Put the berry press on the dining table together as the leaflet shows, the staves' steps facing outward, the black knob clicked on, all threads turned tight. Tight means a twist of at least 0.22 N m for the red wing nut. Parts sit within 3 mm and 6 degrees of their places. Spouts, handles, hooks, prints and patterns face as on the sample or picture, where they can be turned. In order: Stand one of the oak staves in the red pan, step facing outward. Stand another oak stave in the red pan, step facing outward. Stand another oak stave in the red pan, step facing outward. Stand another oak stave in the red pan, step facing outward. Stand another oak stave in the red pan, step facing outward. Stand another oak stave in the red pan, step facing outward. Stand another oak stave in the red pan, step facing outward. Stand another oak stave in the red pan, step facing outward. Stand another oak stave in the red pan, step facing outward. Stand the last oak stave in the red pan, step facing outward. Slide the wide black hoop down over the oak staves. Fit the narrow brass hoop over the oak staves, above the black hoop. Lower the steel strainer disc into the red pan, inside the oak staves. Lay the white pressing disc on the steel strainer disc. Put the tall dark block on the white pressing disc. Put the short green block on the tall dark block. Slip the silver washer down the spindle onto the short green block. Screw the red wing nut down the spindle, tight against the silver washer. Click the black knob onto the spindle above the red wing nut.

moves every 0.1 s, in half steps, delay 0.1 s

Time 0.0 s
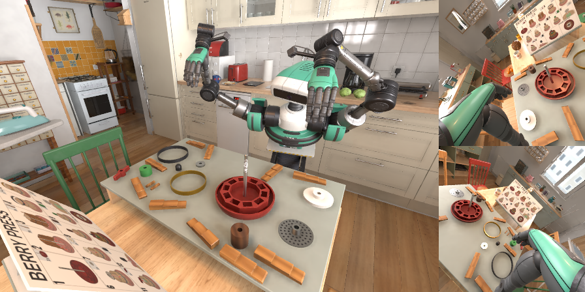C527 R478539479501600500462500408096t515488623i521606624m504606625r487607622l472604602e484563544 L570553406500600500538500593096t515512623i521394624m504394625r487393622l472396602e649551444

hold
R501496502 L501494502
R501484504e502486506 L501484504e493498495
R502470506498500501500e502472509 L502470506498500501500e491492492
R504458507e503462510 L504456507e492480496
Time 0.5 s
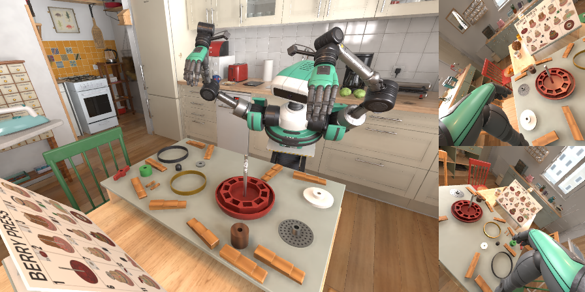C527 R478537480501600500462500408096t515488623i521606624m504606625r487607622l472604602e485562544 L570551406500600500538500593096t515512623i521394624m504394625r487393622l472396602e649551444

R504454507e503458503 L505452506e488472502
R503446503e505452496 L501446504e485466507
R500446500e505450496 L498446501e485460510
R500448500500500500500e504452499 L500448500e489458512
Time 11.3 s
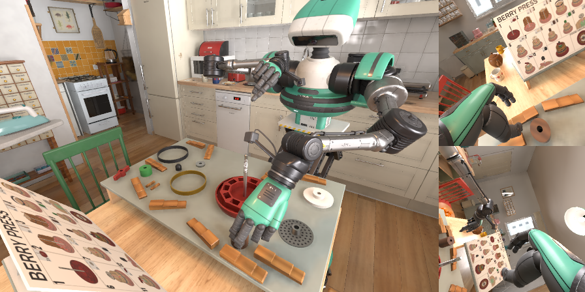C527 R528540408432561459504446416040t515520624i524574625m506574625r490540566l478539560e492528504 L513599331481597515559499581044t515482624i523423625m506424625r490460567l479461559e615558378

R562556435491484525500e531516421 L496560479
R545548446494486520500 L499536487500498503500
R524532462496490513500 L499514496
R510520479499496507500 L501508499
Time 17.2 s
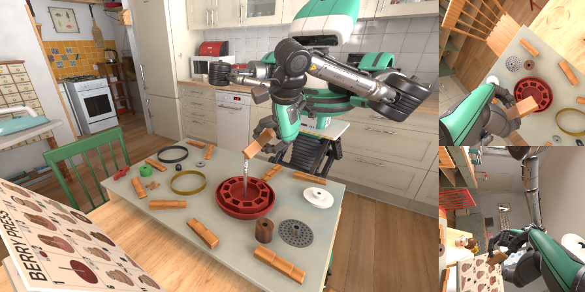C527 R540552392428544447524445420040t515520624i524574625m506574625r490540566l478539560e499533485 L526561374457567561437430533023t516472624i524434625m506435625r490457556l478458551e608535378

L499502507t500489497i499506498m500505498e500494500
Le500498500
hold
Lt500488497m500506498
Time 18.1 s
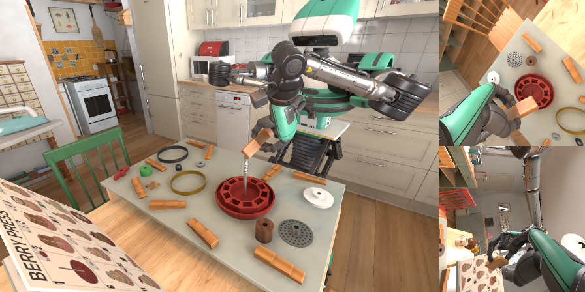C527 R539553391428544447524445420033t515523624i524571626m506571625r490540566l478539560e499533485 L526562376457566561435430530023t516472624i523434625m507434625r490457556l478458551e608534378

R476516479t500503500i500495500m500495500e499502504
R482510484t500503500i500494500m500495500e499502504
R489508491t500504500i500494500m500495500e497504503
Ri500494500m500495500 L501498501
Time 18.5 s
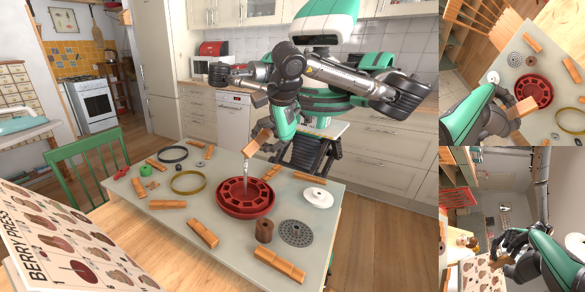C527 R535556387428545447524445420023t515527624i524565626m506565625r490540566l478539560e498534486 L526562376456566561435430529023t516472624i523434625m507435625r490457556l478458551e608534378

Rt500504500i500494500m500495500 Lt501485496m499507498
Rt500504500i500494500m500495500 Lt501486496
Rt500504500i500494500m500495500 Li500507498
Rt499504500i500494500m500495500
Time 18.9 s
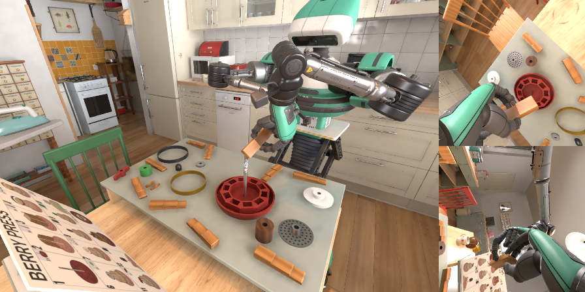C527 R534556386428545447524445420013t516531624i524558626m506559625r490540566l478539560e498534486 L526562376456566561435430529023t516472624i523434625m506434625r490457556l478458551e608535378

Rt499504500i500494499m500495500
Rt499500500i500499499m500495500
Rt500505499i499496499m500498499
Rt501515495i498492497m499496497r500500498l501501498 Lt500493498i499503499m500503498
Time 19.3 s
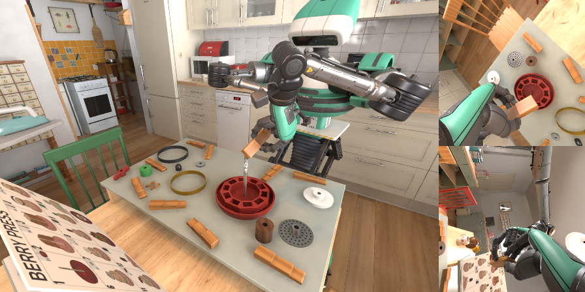C527 R534556386428545447524445420007t515532625i524554626m507554626r490540566l478539560e498534486 L526562376456566561435430529023t516472624i524434625m506434625r490457556l478458551e608535378

Rt503523492i497488496m499492495r500500497 Lt499500500i500500501m500501500e501488499
Rt503524491i497487495m499490495l501501497 Lt500501500i500499500m500499500
Rm499490495r500500497 Lt500501500i500499500m500498500
Ri496487495r500500497l501500498 Lt500502500i500498500m500498500
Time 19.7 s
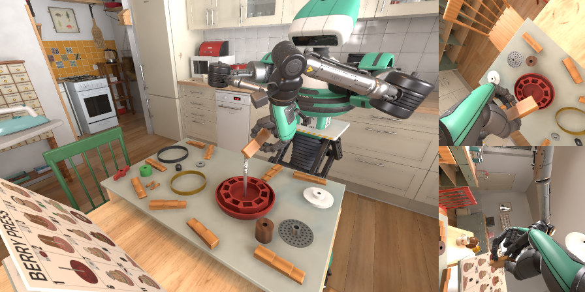C527 R534556386428545447524445420004t515535624i524553626m506554625r490540564l479540557e498534486 L526562376456566561435430529026t516474625i524433626m506433626r490457556l478458551e609533378

Rl500500498 Lt500502500i500497500m500497500
Rm499489494r500500497l500500498 Lt500504500i500496500m500496500r500502503l500501503
Lr500501503
Ri497487494r500501497l500501498 Lt499502500r500502506l501502506
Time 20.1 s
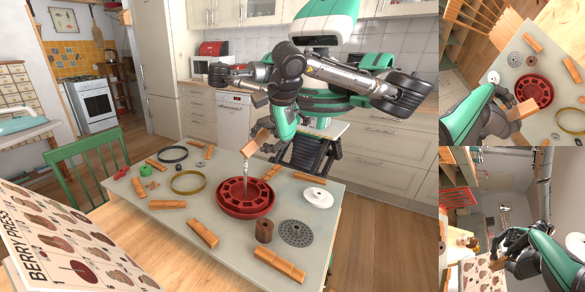C527 R534557386428545447524445420004t514535624i523553626m505554625r490540561l479540555e498534486 L526562376456566561435430529031t516476625i524430626m506430626r490457557l478459551e609533378

Ll500501503
hold
Rr500501498l500501498 Lr500500502l500500502
L501498499r500500502e501488499
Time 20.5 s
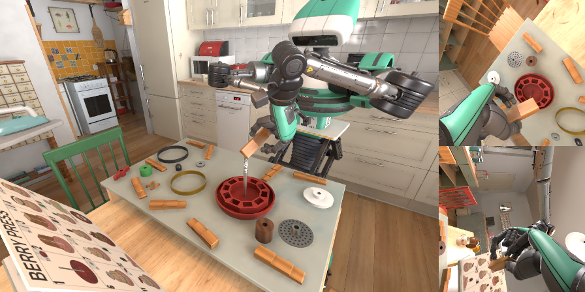C527 R534557386428545447524445420004t514535624i523553626m505554625r490541558l478541553e498534486 L526562376456566561435430529035t515479625i524428626m506428626r490459562l478460556e609533378

L504494496r500500502e504486499
Rr500501499 L509488489500502500500r500500502l501500502e507478499
L513484482e504476499
R499500501500502497500 L514488472496508501500r500501501e511474500
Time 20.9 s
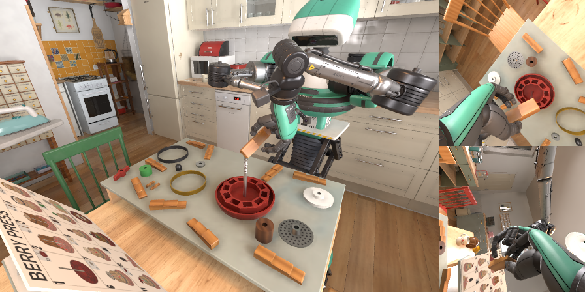C527 R534556386428545447524445420004t514535624i523553626m505554625r490542556l478542551e498534486 L527561375457566561435430529035t515479625i524428626m506428626r490459565l478461558e610531378

R494496500499506493500 L514498463489518503500r500501501e506478500
R484498499500514486500 L511518455480530503500e499490501
R473502496502524476500 L506540449473540504500e494504500
R459502490502532465500 L500554446469550506500e503506500
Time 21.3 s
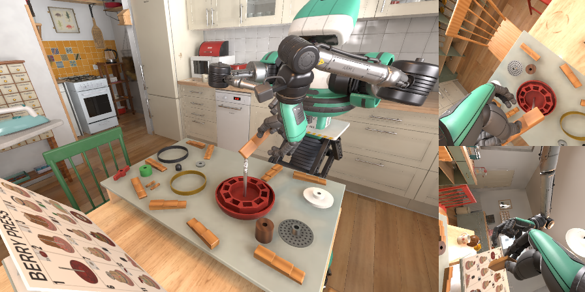C527 R532557386428549451517444419004t514535624i523553626m505554625r490542556l478542551e499535486 L530561368463570561440432542035t515479625i524428626m506428626r490460566l479461559e610527378

R448506487503540455500 L500564443466554506500
R442512487504546451500 L500568443463556506500
R443516488504548451500 L500568443462558507500
R448524490504546451500 L500568443463558508500
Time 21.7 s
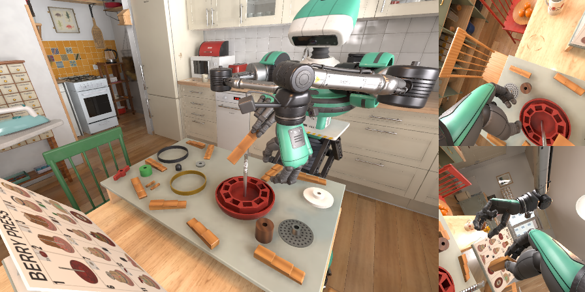C527 R523559385435570470478446419004t514535624i523553626m505554625r490542556l478542551e501539482 L531574356482582554465443574035t515479625i524428626m506428626r490460566l479461559e611529377

R451532490503546449500e517522477 L502568445463558508500
R452540488503548449500e520520475 L502570448462558507500
R453542490503548452500 L502570448462558507500
R455544491503546452500 L503570446463558508500
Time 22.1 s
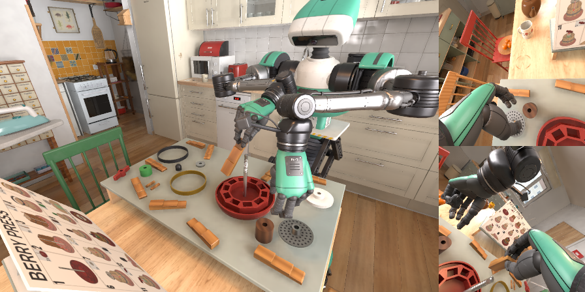C527 R513567384459591491436464432004t514535624i523553626m505554625r490542556l478542551e504544477 L532588344497594535503465594035t515479625i524428626m506428626r490460566l479461559e616534374

R456548493503544452500 L503570446463556508500
R462548496503540458500 L503566452466552508500
R469544497503532466500 L503560460473544507500
R477534497502522476500 L503548472480532506500
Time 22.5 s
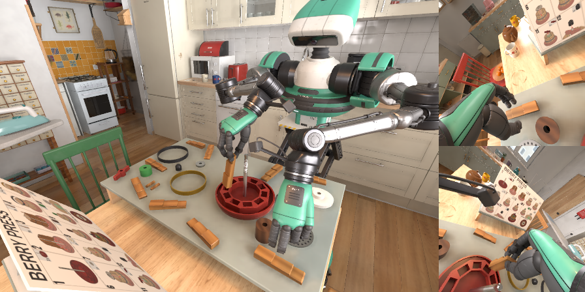C527 R505577383491600501410492457004t514535624i523553626m505554625r490542556l478542551e508549473 L532603332502599511541489590035t515479625i524428626m506428626r490460566l479461559e623540372

R487524499499512487500 L501532484487520504500
R494514500499506496500 L501518493492510503500
R499506501 L500508497496504501500
R500500500500500500500
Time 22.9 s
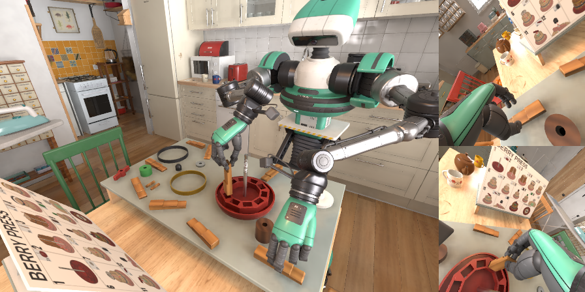C527 R502583382503600502406503467004t514535624i523553626m505554625r490542556l478542551e510552472 L533610327501600500556499583035t515479625i524428626m506428626r490460566l479461559e626544372

R500500500 L500500500
hold
hold
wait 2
R501500504499504501500t502523491
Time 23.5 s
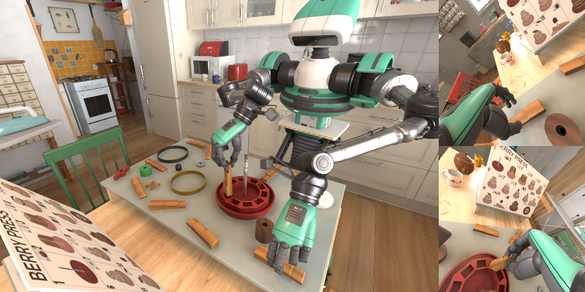C527 R502583382503600502406503467004t514535624i523553626m505554625r490542556l478542551e510552472 L533611327501600500556500583035t515479625i524428626m506428626r490460566l479461559e627544372

R503502506496506504500
R503502506494508506500
R501502504494508506500
hold
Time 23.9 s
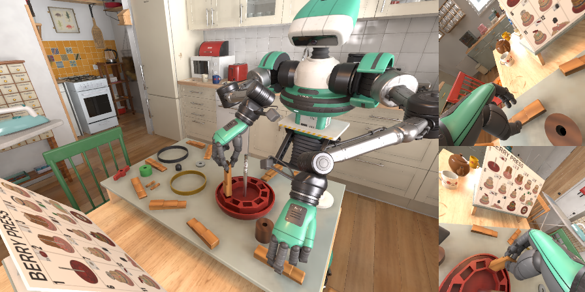C527 R503584383500600499404500471003t514535624i523553626m505554625r490542556l478542551e510553473 L533611327501600500556500583035t515479625i524428626m506428626r490460566l479461559e627544372

R501500501
hold
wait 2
R500500500501502501500 L501510501500502500500
R500502500500504503500 L504522501
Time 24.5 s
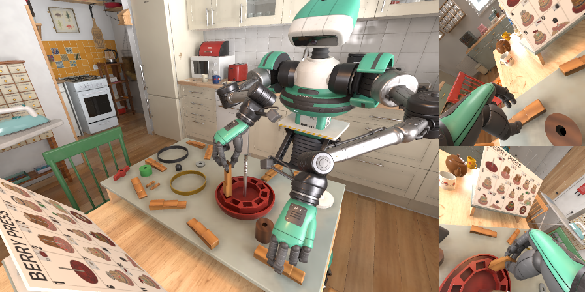C527 R503584383499600498404499473003t514535624i523553626m505554625r490542556l478542551e509553473 L533611327501600500556500583035t515479625i524428626m506428626r490460566l479461559e627544372

R500502500499504501500 L506534503
R501502501500502500500 L504538501
R501502501 L503532503
R500504500 L501520501
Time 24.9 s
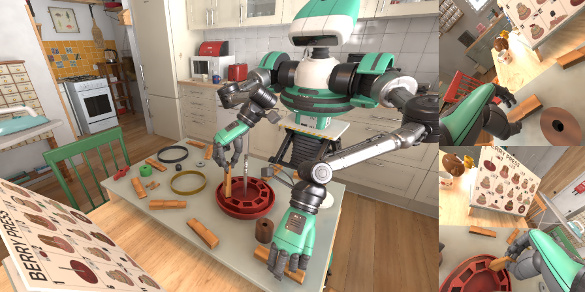C527 R503584383498600498403498475003t514535624i523553626m505554625r490542556l478542551e510553473 L534618327501600500557500582035t515479625i524428626m506428626r490460566l479461559e626547372

R500506500 L500510500
R501506501
R501506501
Lt500499500
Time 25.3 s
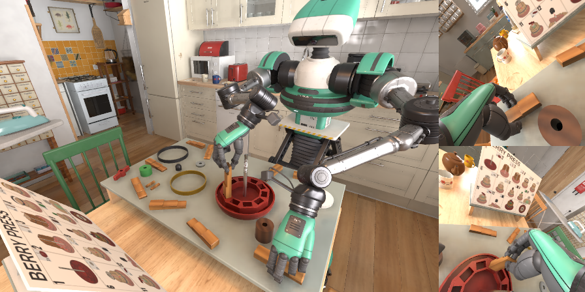C527 R503586383498600498403498475003t514535624i523553626m505554625r490542556l478542551e510554472 L534619327501600500557500582036t515479625i524428626m506428626r490460566l479461559e626548372

R499504499
hold
R500500500
hold
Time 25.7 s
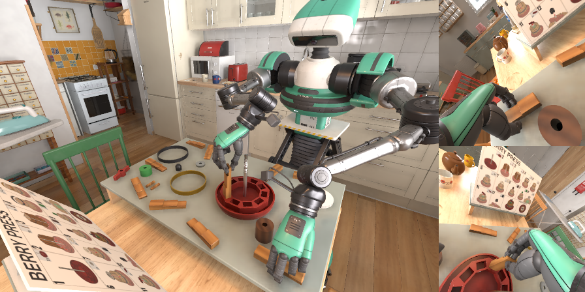C527 R503586383498600498403498475003t514535624i523553626m505554625r490542556l478542551e510554473 L534619327501600500557500582036t515479625i524428626m506428625r490460566l479461559e626548372

Lt500496500i500503500m500503500
R500504500 Lt500494500i500506500m500505500
R500510500 Lm500505500
R500516500 L500502500t500494500i500505500m500505500
R500520500e499502504 Lt501488497i499505498m500505498
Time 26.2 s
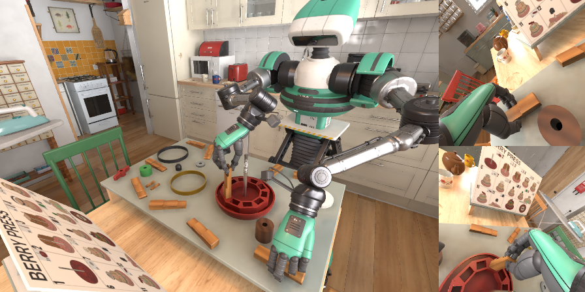C527 R503587383498600498403498475003t514535624i523553626m505554625r490542556l478542551e510555473 L534619327501600500557500582028t515476625i524433626m506432626r490460566l479461559e626548372

R500518500 Lt503473491i498512496m500512495r500500497l500500498
R499512499 Lt504465486i498516494m499515493
R500508500 Lt503469488r500500497l501500497
Li498516495r500500497
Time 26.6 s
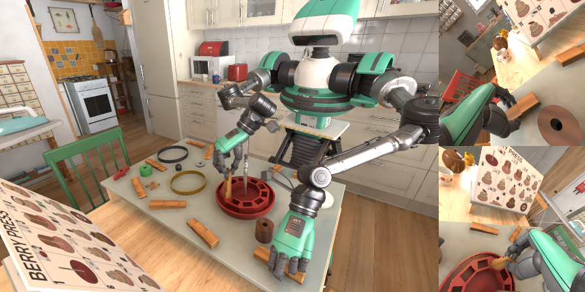C527 R503591383498600498403498475003t514535624i523553626m505554625r490542556l478542551e510556473 L534619327501600500557500582022t515472624i523435625m506435625r490460564l479461558e626548372

Lt503472489i498515495m500514494r500500497l501499498
Rt504523491i497486494m501489494 Lt502475491i498514496m500513495r500500497l500500498
Lt502479493i499511497m500510496r500500497l500500498
Lt501481495i499510498m500509497l500500498
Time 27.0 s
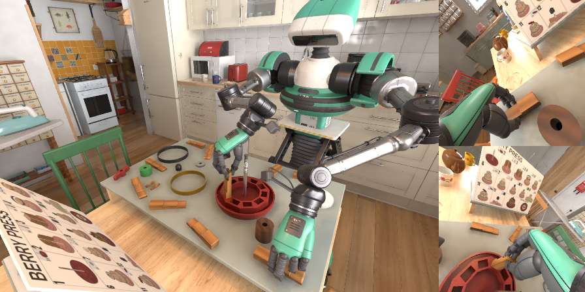C527 R503591383498600498403498475003t514535624i524553626m506554625r490542556l478542551e510556473 L534619327501600500557500582022t515472624i524435625m506435625r490460560l479460555e626548372

Rt502518494i497489496m499492496 L500500500t501484496i499508498m500508497r500499497l500499498
Rt500506499i499496499m499497499 L500492500t501486496l500499498
Rt500499500i500501500m499500500 L501482501500502500500t501487497i499507498m500506498
Rt500499500m500501500 L503468506499508501500t501488497r499499499l500499499
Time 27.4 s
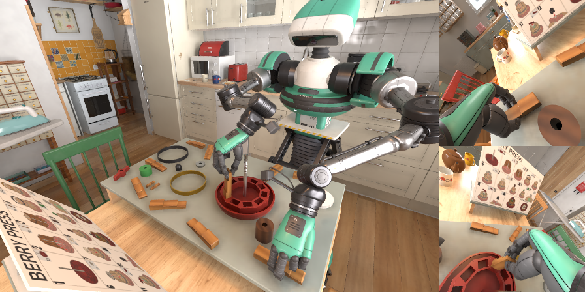C527 R503591383498600498403498475005t514534625i524553626m506554625r490542556l478542551e510556473 L534619327501600500557500582023t515473624i524435625m506435625r491459557l479459552e626548372

R500500500t500499500i500502500m500502500 L504458513494518503500l500499499e528476492
R500492500t500499500i500503500m500503500 L510454524491532506500t501487496r499499499
R500480500t500495499i500508499m500507499r500499501l500499501 L515454535490546507500t501486496r500498499
R503462500499496499500t501490499i500514499m500512499r500497503l500500503 L521458544486558508500t501485496i499507498m499507497
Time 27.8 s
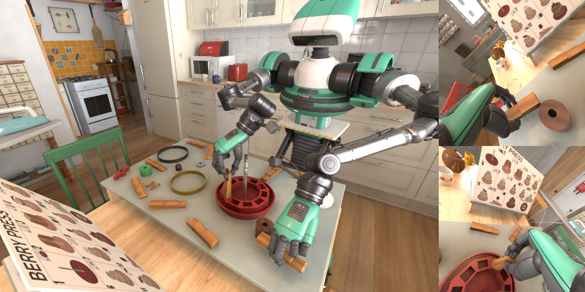C527 R503590383498600498403498475010t514532625i524556626m506557625r490542556l478542551e510556473 L535611331498600496570505571023t515473624i524435625m507435625r490459556l478458551e632544371

R504448501497488500500t501486500i500517500m500516500r500498506l500499503 L524462550483564508500t501482495i499509498m499509497
R503436503494476500500t501490500i500513500l501497504 L527466552482568510500t502480494i499510497m499510496
R503430503493462499500t500496500l501498505 L527468552483570511500t502479494i498511497e566484505
R504428504489448497500r500500502l500500503 L525468551483570511500
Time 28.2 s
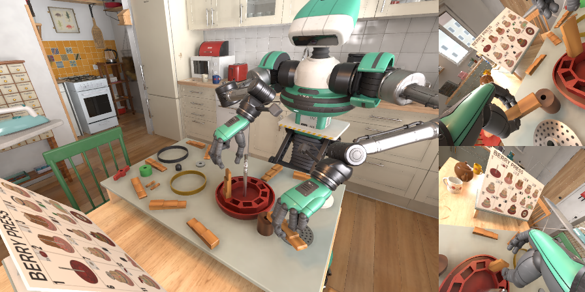C527 R503579383499600496407497463039t515519624i524573625m506573625r490540562l478539555e508553475 L539603341487598486593516532023t515473624i524435625m506435625r490457556l478458551e647542370

R507430504487438496500r500500502l500501503e462486549 L524468550483568511500t502480494
R507430504484434496500r500500502l500500502e466486548 L524468550482566513500
R508430503484432496500r500500502e472490545 L525468551480566514500t502481495i499510497m500509497
R508434503484430496500r500500502 L525468551479564518500t502482495
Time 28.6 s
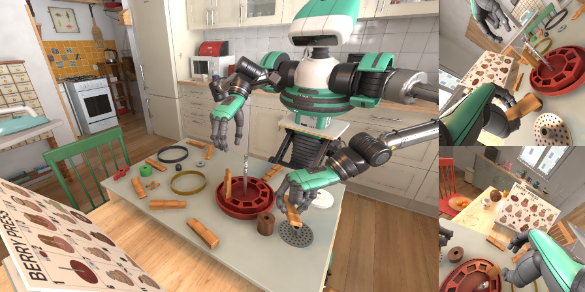C527 R505565383505599487431494427040t515519624i524574625m506574625r490540564l478539559e501549484 L544596351472594483595525483023t515473624i523435625m506435625r490457556l478458551e659540372

R511436503484430496500 L527470550477564523500i499509497
R514442503484432496500 L527470550476562530500t501483495m499508497
R523448503484432496500 L527470550476560532500
R531460503486432497500 L527472550474558534500t501484496i499508498
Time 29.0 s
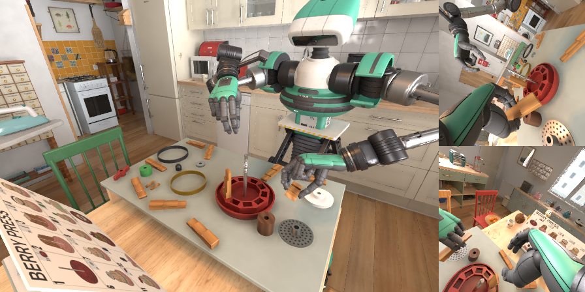C527 R508552384515597482474487404040t515519624i524574625m506574625r490540566l478539559e497549490 L548590361449585484573533440023t515473624i523435625m506435625r490457556l478458551e667544375

R542472503486430497500 L527472547473556535500t502483495m500508497
R551486503487430496500 L527472547474556537500i499509498
R558492504486432494500 L527472547474556537500
R562496503484432496500 L525472545474558537500e500502500
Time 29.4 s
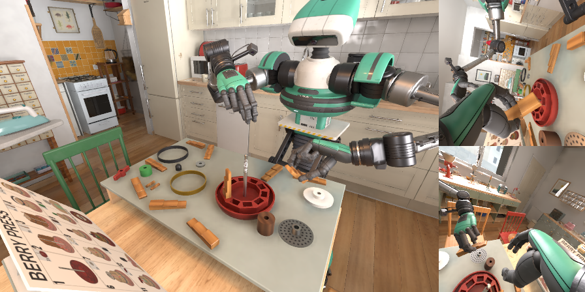C527 R518547384527595483522477405040t515519624i524574625m506574625r490540566l478539559e499550487 L553583371426567494535532412023t515473624i524435625m506435625r490457556l478458551e672547377

R565500503486432497500 L524472544474556537500
R565506503486430497500 L520474540477550534500t501485496i499508498m500507498
R562510503486430497500 L517480534480544528500e487522499
R559518503486432497500 L513486524486532520500t501486497i499507498e487524499
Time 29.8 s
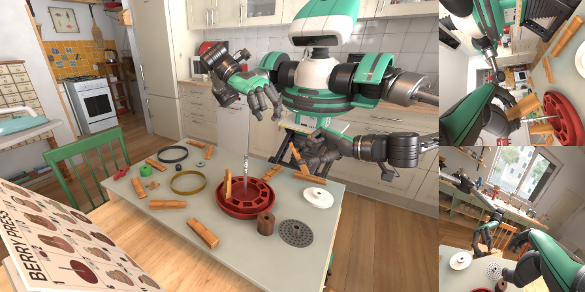C527 R532547385536593489563467429040t515519624i524574625m506574625r490540566l478539559e505552478 L557577381413547514494518402023t515473624i524435626m506435625r490457556l478458551e673548378

R555524502487436496500 L508492514491520511500t501487497e492518500
R547532502489444497500 L503494508497510506500t501488497m499506498e494510500
R537532500490454499500 Lt501488497i499506498e499508501
R524528502494472500500 L500500503500502500500t501489497m500505498
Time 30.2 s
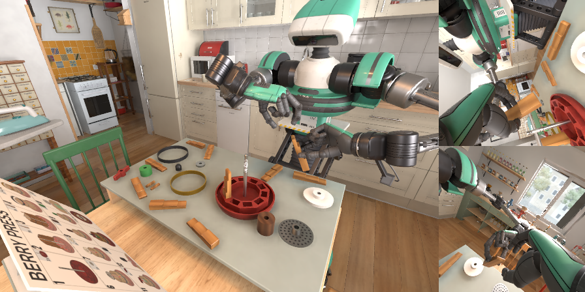C527 R542553386541591498585461465040t515519624i524574625m506574625r490540566l478539559e514551468 L558575384412541523480512403023t515473624i524435626m506435625r490457556l478458551e671551377

R513520501497486500500e509496492 Li500505498m500505498
R504510501500494500500e500494500 Lt501488497i500506498
R501504501e496492501 Lt501484496i499507498m500507497
Re496496501 Lt502480494i499510497m499509496
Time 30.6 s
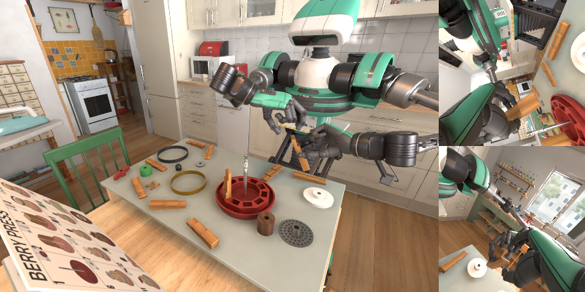C527 R545556386542591501588460475040t515519624i524574625m506574625r490540566l478539559e517549465 L558575384412541524479512403023t515474624i524435625m506435625r490457556l478458551e671552377

Lt502479494m499510496
hold
hold
R507510499499500499500t500504500i500495500m500495500
R513520499
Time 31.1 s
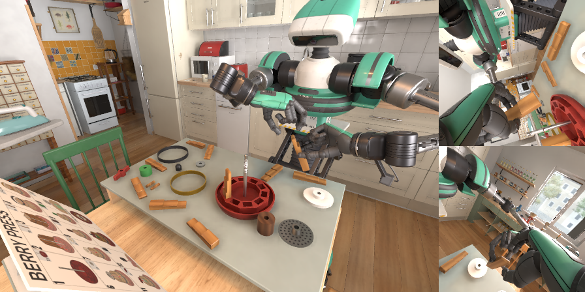C527 R545556386542591501588460475040t515519624i524574625m506574625r490540566l478539559e517549465 L558575384412541524479512403023t515473624i524436625m506435625r490457556l478458551e670552377

R517532497499500499500t500504500m500495500
R520536497t500504500i500495500m500495500
R517530497m500495500 Lt502480495m500509497
R511520500t500503500i500495500m500495500
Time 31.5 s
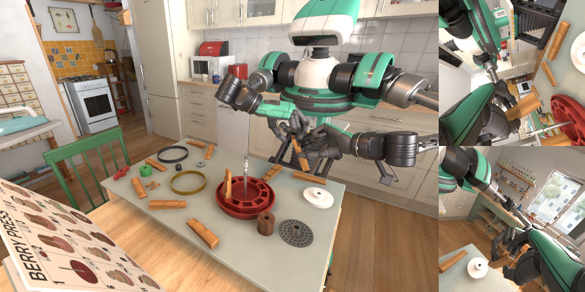C527 R549563385542591500588459476028t515525624i524568625m506567625r490540566l478539559e517553466 L558575384412541524479512403023t515473624i524436625m506435625r490457556l478458551e670552377

R504510501t500503500i500495500m500495500
Rt500504500i500495500m500495500 Lt502483495i498508498m500508497
Rt500504500i500495500m500495500 Lt502485496i498507499m500507498
Rt500504500i500495500m500495500 Lt501487497i499506499m500506498
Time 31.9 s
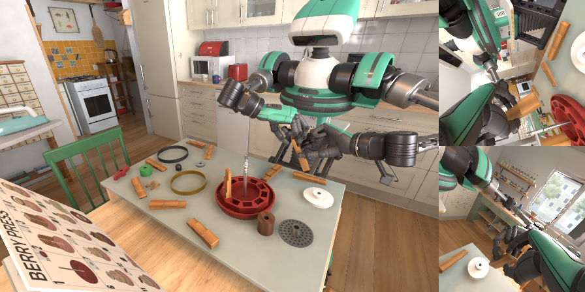C527 R550565385542591500588459475018t515528624i524562625m506561625r490540566l478539559e517555466 L558575384412541524479512403023t515473625i524435625m506435625r490457556l478458551e670552377

Rt500504500i500495500m500495500 Lt501488497
Rt500504500i500495500m500495500 Lt501491497i499505498m499505498
Rt500504500i500495500m500500499 Lt500492498m499504498
Rt500504501i500494500m500501500 Lt500493499i499503499m499503499r500500501
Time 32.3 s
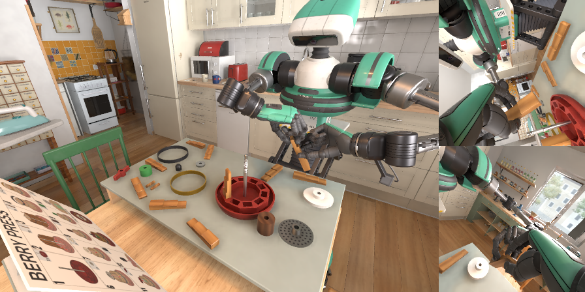C527 R550565385542591500588459475008t515533624i524556626m506556626r490540566l478539559e517555466 L558575384412541524479512403024t515474624i524435625m506435626r490457556l478458551e670552377

Rt500501500i500499500m500498500 Lt501493499m500503499l500500501
Rt501509497i498495497m500494498r500500499l501500499 Lt500497500i500501500m500501500r499500500l500500501
Rt502518493i497492496m499490496r500500497l501500497 Lt500501500i501500500m501500500r500500499l500500499
Rt502522491i497489495m499489494 Li500499500m500499500l500500499
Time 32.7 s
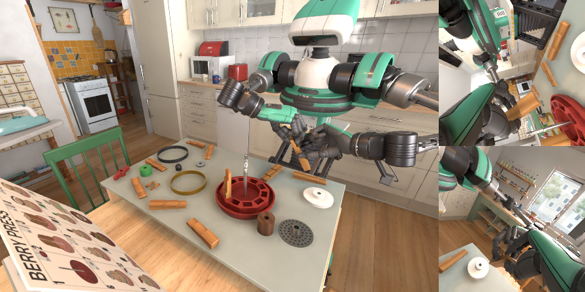C527 R550565385542591500588459475005t515534624i524554625m506555625r490540565l479539559e517555466 L558575384412541524479512403025t515474625i524434625m506434626r490457557l478458552e670552377

Rm499490495r500500497 Lt500502500i500498500m500498500
Rt502521492i498488495m500489495r500500497l501501498 Lt500502500i500497500m500497500
Rl501501498 Lt500505500i500494500m500494500r500500502l501500501
Rr500500497l500501498 Lt500507500i500491500m500491500r500501504l501501504
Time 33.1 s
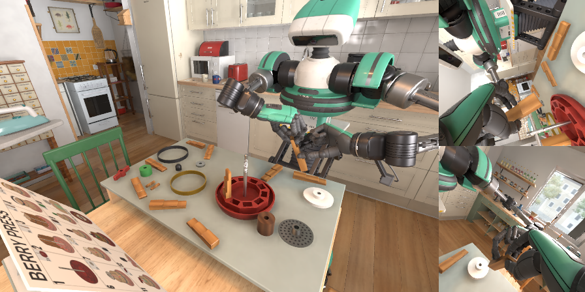C527 R550565385542591500588459475004t515536624i524554625m507554625r490540561l479540556e517555466 L558575384412541524479512403030t515477625i524432625m506432626r490457556l478458551e670552377

Ll501503504
Rr500501497l500500498 Lr500502506l500502505
Lr500500504l500500503
Rl500501498 Lr500500504l500500503
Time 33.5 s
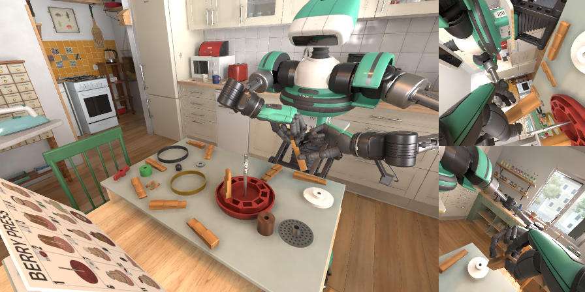C527 R550565385542591500588459475004t515536624i524554625m507554625r491540558l479540553e517555466 L558575384412541524479512403044t514483625i524424625m506423626r490459562l478461556e670552377

Lr500500502
Rr499501499l500501498 Lr500500502l500500502e503508503
L503498500r500500502
L507498499r500501501l501500501
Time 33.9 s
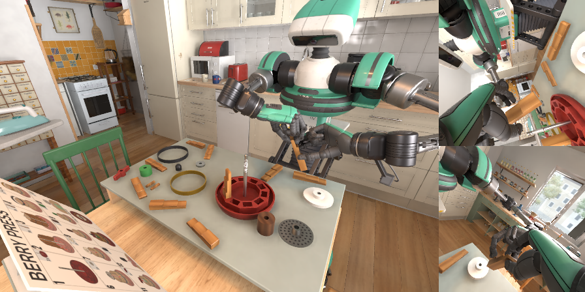C527 R550565385542591500588459475004t515536624i524554625m507554625r490541557l478541551e517555466 L558575384412541523480512403045t515483625i524424625m506423626r490459565l478460558e671553378

Rt503521492r500501499 L511494497r500501501e507504504
L521492499499500499500e513504507
L530494502496502493500
R496500499501506501500 L534506511492504483500t500499499
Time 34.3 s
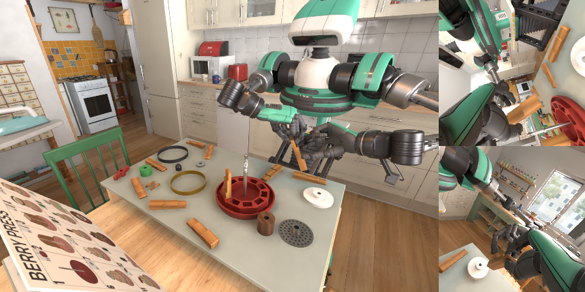C527 R550565385542591500588459475004t516536624i524554625m507554625r490542556l478541551e517555466 L562574384413542523479511403045t515483625i524424625m506423626r490460566l479461559e672553379

R489502497503514503500 L531520528487508470500
R476506493507526507500 L527542550482512453500
R465510490508538511500 L520558565476514442500
R455518486513552516500 L515570572472516435500
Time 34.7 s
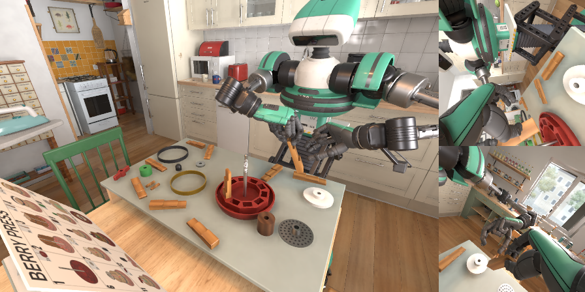C527 R546566384539592498585463463004t516536624i524554625m507554625r490542556l478541551e515556468 L569581391428565523475507403044t515482624i524424625m506423626r490460566l479461559e674551379

R449524483514560517500e459504544 L514574576472518432500
R446524480515564518500 L514576576472516432500
R446524480517566520500 L512574575471516433500e401528483
R448524479517566520500 L510568567473514442500e402520487
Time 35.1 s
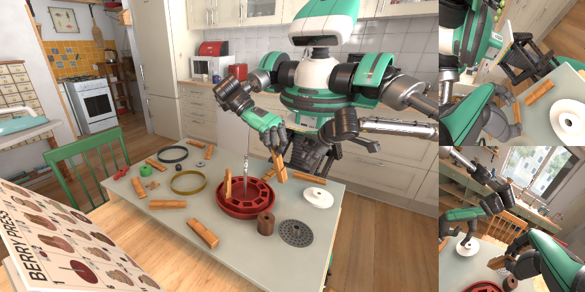C527 R535571380525597494565479427004t516536624i524554625m507554625r490542556l478541551e508557476 L573598406468594513466501406044t515482624i524424625m506423626r490460566l479461559e660556375

R448526479514566520500 L508560554479510453500e415516494
R448530479514564520500 L508546537486506469500e443514500
R451528479514560520500 L504526521494504483500
R459528481513552516500 L503512508499502493500
